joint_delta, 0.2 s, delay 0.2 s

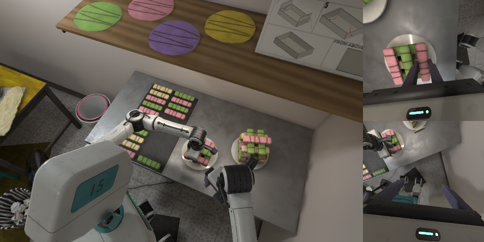R joints 140 36 -100 90 -49 109 -122, 384 -180 412, 0 0 -100, 0 -100 0, 128. L joints 74 21 -75 84 74 -98 -1, 501 85 63, 0 0 -100, -87 -49 0, 32. Torso joints 338. Base. Camera 212 -228 1175, 28 42 -86, 80 -60 -3

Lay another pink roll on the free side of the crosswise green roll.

L501500501501501498501504 B500500500
